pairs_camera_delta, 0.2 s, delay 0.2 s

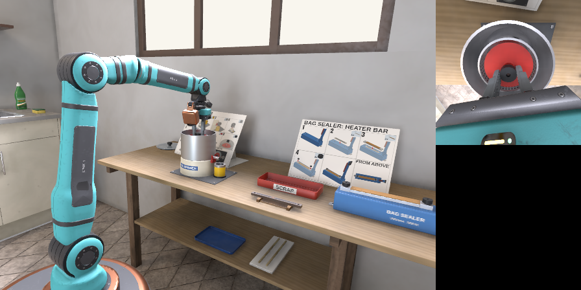R -94 -56 1376, -3 97 24, 94 11 -34, 33. Base. Camera 470, 2 -97 -24

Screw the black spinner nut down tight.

position x=+0 y=+0 z=+0 rotation rx=-0.2 ry=+4.7 rz=+1.2 grip=+14 | base forward=+0 left=+0 turn_left=+0.0
